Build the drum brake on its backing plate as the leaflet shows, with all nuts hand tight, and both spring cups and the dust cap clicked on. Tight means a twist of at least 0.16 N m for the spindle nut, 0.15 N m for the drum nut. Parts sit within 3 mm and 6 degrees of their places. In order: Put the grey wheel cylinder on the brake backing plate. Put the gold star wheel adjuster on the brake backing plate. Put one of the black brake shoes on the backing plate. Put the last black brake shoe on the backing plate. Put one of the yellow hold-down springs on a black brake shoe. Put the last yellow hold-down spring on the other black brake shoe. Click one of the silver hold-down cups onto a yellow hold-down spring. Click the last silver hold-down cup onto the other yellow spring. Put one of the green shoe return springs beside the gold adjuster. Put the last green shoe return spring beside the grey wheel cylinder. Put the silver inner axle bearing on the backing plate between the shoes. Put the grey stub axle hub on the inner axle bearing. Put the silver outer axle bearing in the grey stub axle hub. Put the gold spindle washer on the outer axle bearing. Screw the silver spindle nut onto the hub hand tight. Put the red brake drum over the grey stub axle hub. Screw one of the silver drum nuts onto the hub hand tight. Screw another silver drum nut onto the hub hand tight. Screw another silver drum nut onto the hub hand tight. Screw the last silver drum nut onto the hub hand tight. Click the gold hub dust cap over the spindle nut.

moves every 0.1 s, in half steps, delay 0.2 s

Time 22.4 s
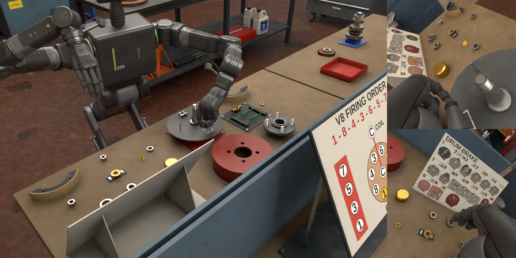C535 R420628504500600500553500415096t515488623i521606624m504606625r487607622l472604602e335613519 L515678520501600500574499567035t514488624i516420625m506455563r490457556l478458551e541641609

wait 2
L499500502501498503500
L499502502500496504500
L499506502
L499506502
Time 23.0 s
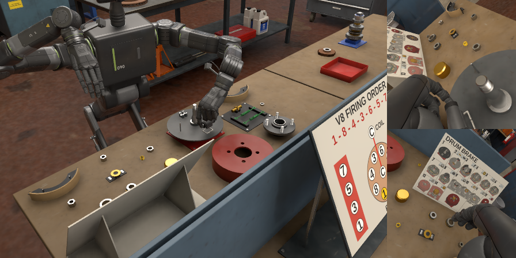C535 R420628504500600500553500415096t515488623i521606624m504606625r487607622l472604602e335613519 L514678519500600501573500568035t514488624i516420625m506455563r490457556l478458551e541641609

L499508504
L499510504
L501510503
L501510503
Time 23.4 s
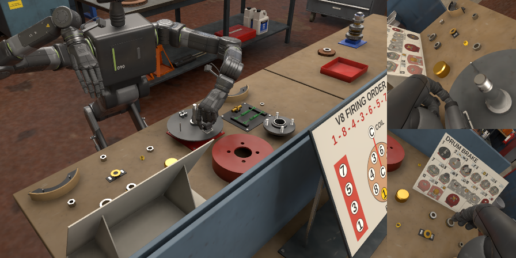C535 R420628504500600500553500415096t515488623i521606624m504606625r487607622l472604602e335613519 L514680519499600500573501569035t514488624i516420625m506455563r490457556l478458551e541643610

L499510502t502484499
L499510502e500498500
hold
L501500503
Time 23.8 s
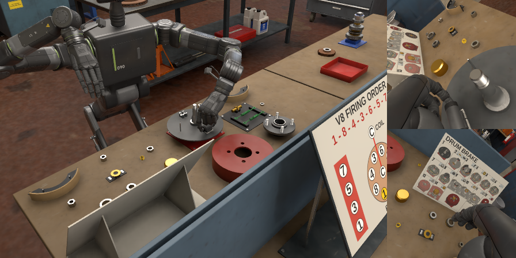C535 R420628504500600500553500415096t515488623i521606624m504606625r487607622l472604602e335613519 L514683519499600500573501569035t515488624i516420625m506455563r490457556l478458551e541644610

hold
hold
Lt501486499i500513499
Lt500494500i500506500
Lt500501500i501500500
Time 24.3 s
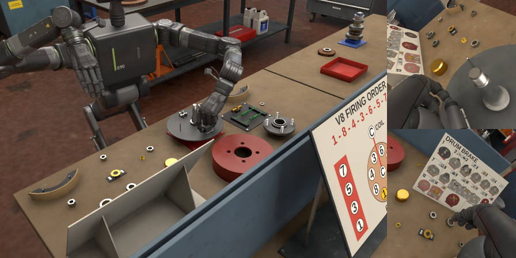C535 R420628504500600500553500415096t515488623i521606624m504606625r487607622l472604602e335613519 L514683519499600500573501569035t515488624i516420625m506455563r490457556l478458551e541643610

Li501499500
Lt500502500i500499500
Lt500502500i500498500
Lt500504500i500497500
Li500497500
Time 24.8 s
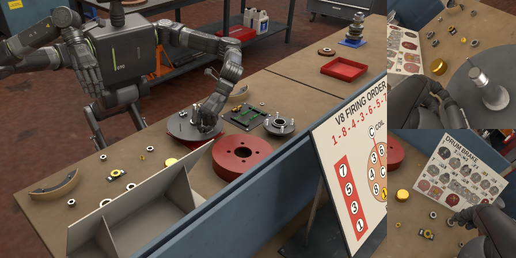C535 R420628504500600500553500415096t515488623i521606624m504606625r487607622l472604602e335613519 L514683519499600501573501569038t515490624i516418626m506455563r490457556l478458551e541643610

Lt500502500i500497500m500501505r500502503l500501501
L499490502m500500506r500502506l501502505
L499478502t500499500m500500506r500502506l500502504
L499464502t500499500m500500506r500500503l500500504
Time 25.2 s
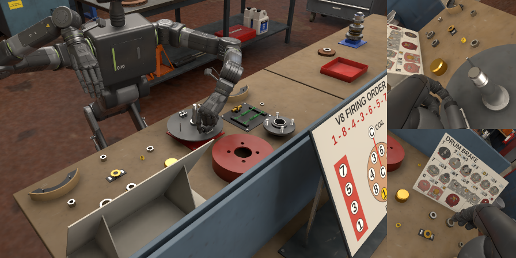C535 R420628504500600500553500415096t515488623i521606624m504606625r487607622l472604602e335613519 L514683519499600500573501569043t515494624i516414626m506456564r490458557l478458551e541644610

L500458504m500501505r500500502l501501504
L501466503r500500502l501501504
Lr500500502
L499496502m500500501r500500502
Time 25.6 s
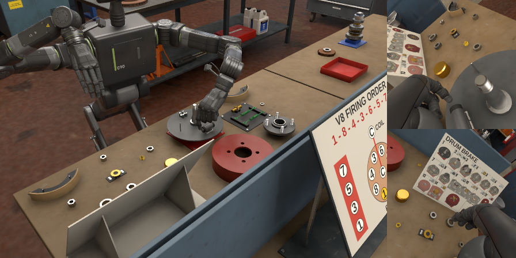C535 R420628504500600500553500415096t515488623i521606624m504606625r487607622l472604602e335613519 L514678519499600500573501569043t515493624i516414626m506456573r490459562l478460557e541641610

Li499500500r500500502
hold
L503496508t500503500i500497500
L514488525
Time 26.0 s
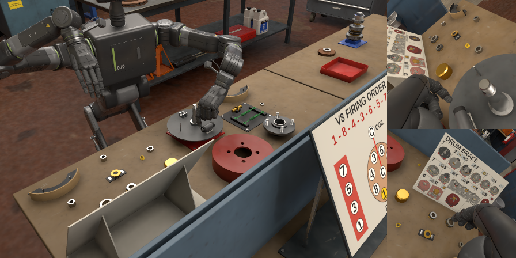C535 R420628504500600500553500415096t515488623i521606624m504606625r487607622l472604602e335613519 L514676519499600500573501569043t515493624i515413626m506457574r490460565l479461559e541640609

L529482546
L547482571i500499500
L558488588e532496582
L565494597
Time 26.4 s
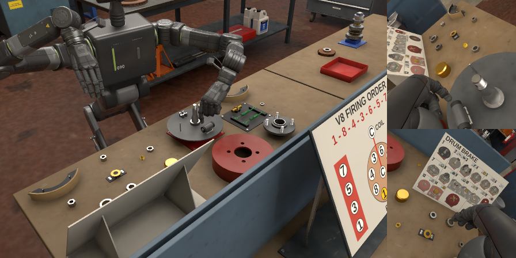C535 R420628504500600500553500415096t515488623i521606624m504606625r487607622l472604602e335613519 L518674525499600500573501569047t515496624i515411626m506457574r490460566l479461559e543640613

L565494597500502500500
L564502599
L565506597501502498500
L565514597e508500587
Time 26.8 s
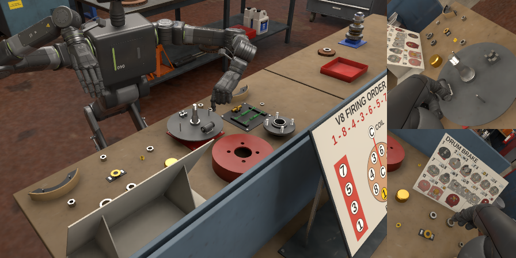C535 R420628504500600500553500415096t515488623i521606624m504606625r487607622l472604602e335613519 L530673544499600500573501568047t515496624i515410626m506457574r490460566l479461559e549640631

L562520594e503498585
L557532589
L549542576
L530548549
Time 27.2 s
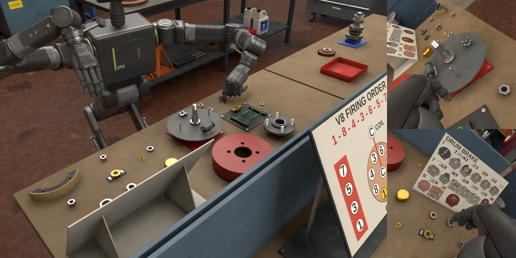C535 R420628504500600500553500415096t515488623i521606624m504606625r487607622l472604602e335613519 L543677563500600500573500568047t515496624i515410626m506457574r490460566l479461559e551641649

L514544523
L502526505
hold
hold
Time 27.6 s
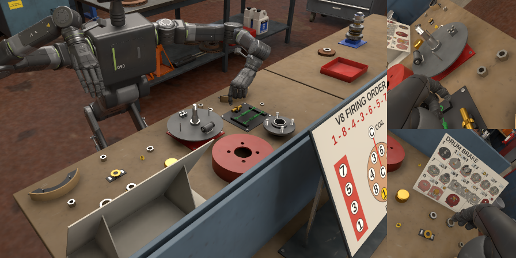C535 R420628504500600500553500415096t515488623i521606624m504606625r487607622l472604602e335613519 L549686571500600500574500568047t515496624i515410626m506457574r490460566l479461559e550643659

hold
L497518503500502500500
L497538503499502497500
L497548503
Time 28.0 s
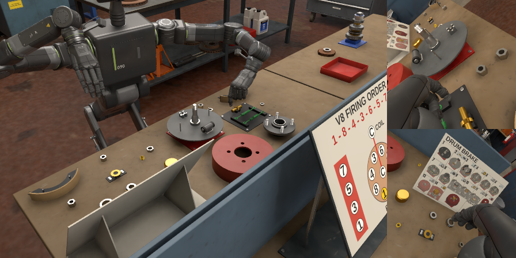C535 R420628504500600500553500415096t515488623i521606624m504606625r487607622l472604602e335613519 L549686571500600500574500568047t515496624i515410626m506457574r490460566l479461559e550643659

L497542501
L497526501
hold
hold
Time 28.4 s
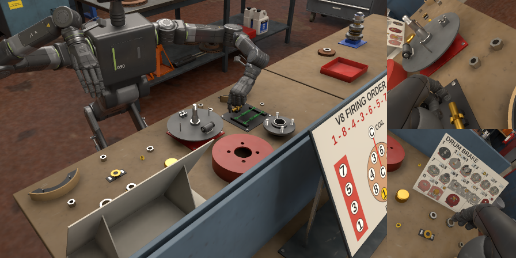C535 R420628504500600500553500415096t515488623i521606624m504606625r487607622l472604602e335613519 L548695572501600500574499567047t515496624i515410626m506457574r490460566l479461559e549646660

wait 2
Lt500498500i500502500
Lt500496500i500504500
Lt500496500i500504500
Lt500496500i500504500
Lt500496500i500504500
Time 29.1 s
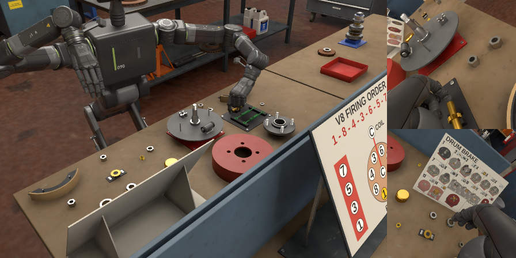C535 R420628504500600500553500415096t515488623i521606624m504606625r487607622l472604602e335613519 L548696572501600500574499567043t515493624i515413626m506457574r490460566l479461559e549646660

Li500504500
Lt500496500i500504500
Li500505500
Lt500501500i500501500
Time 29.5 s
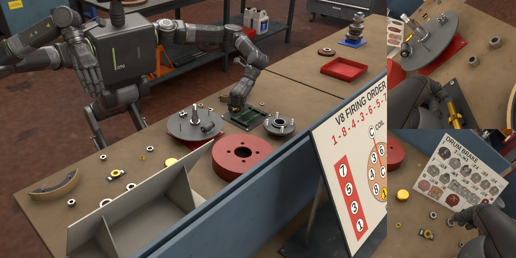C535 R420628504500600500553500415096t515488623i521606624m504606625r487607622l472604602e335613519 L548696572501600500574499567037t515489624i515417626m506457574r490460566l479461559e549646660

Lt500495500i500505500m500500499r500500499
Lt501489499i501511499m500500497r500500497l500500498
Lt501485498i501514498l501500497
Lm500500497r500500497
Lt501485498i501516498m500500497r500500497l501499497
Lm500500497
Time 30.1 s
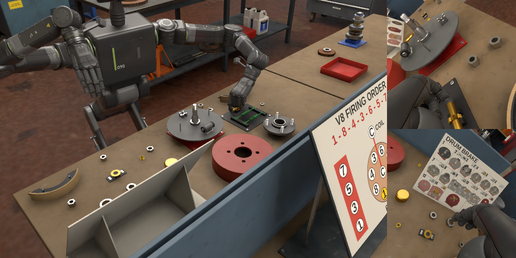C535 R420628504500600500553500415096t515488623i521606624m504606625r487607622l472604602e335613519 L548696572501600500574499567034t515487624i515420625m506457572r490460563l479461557e549646660

L497486501m500500497r500500497l500500498
L496474500m500500497l500500498
L487456501m500500497r500499497l500500498
L472446506
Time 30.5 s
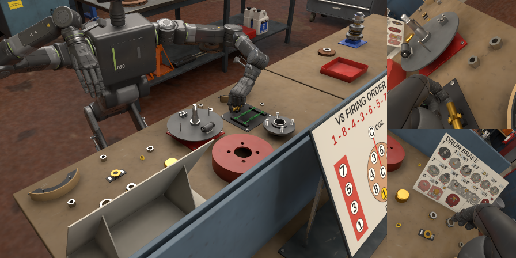C535 R420628504500600500553500415096t515488623i521606624m504606625r487607622l472604602e335613519 L548695571501600500574499567034t515487624i515420625m506457568r490460560l479460554e549646660

L441446509m500500497l500499498e500478515
L414454511m500499498r500499498
L393468513
L389478514
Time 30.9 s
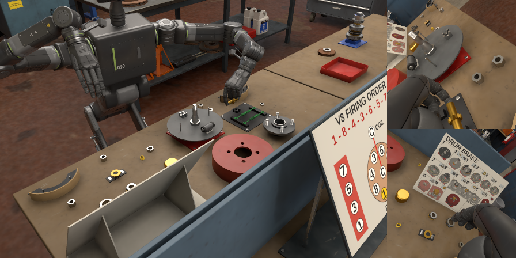C535 R420628504500600500553500415096t515488623i521606624m504606625r487607622l472604602e335613519 L540685572501600500574499567034t515487624i515420625m506456564r490459557l479460552e549643661

L387484509501500503500t500485498m500499499r499498499l500499500
L390484499
L395482477
L404482455e509498428
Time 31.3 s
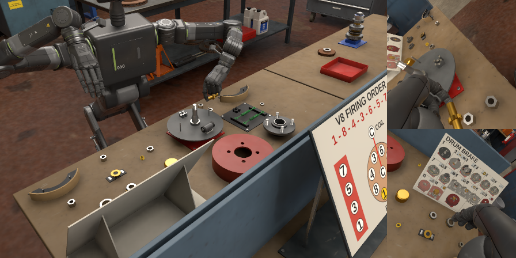C535 R420628504500600500553500415096t515488623i521606624m504606625r487607622l472604602e335613519 L519681574501600500574499567035t515487624i515420625m506455563r490457556l478459551e549642664

L418480431
L430480416
L439484411
L445488416
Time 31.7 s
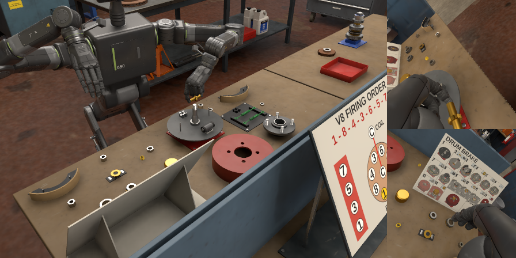C535 R420628504500600500553500415096t515488623i521606624m504606625r487607622l472604602e335612519 L501678564500600500574499567035t515487624i515420625m506455563r490457556l478458551e551641651

L459500436498500499500
L471510458
L486508481e496498479
hold
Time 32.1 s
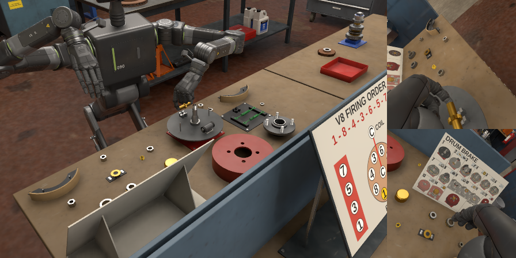C535 R420628503500600500553500415096t515488623i521606624m504606625r487607622l472604602e335613519 L491677548501600501574499567035t515487624i515420625m506455563r490457556l478458551e548642629

hold
hold
hold
L499500502
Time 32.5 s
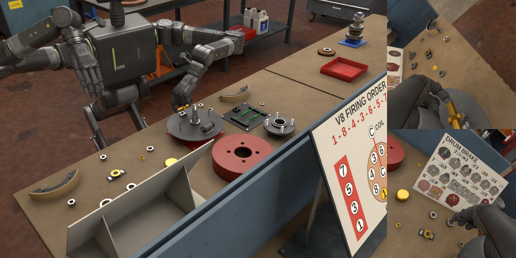C535 R420628504500600500553500415096t515488623i521606624m504606625r487607622l472604602e335613519 L490678546500600500574500567035t515487624i515420625m506455563r490457556l478458551e548642627

L500502500498500499500
L500504500496500500500
L502506501
L501508503
L499510502
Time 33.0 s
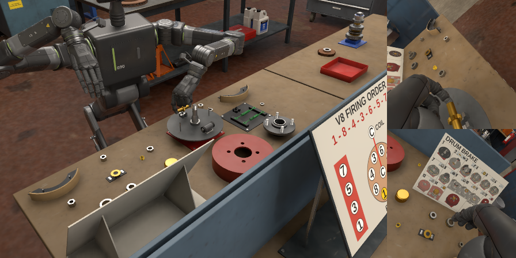C535 R420628504500600500553500415096t515488623i521606624m504606625r487607622l472604602e335613519 L490679546501600499574500567035t515487624i515420625m506455563r490457556l478458551e548642627

L499512502
L499510502
L499510502
L501510503
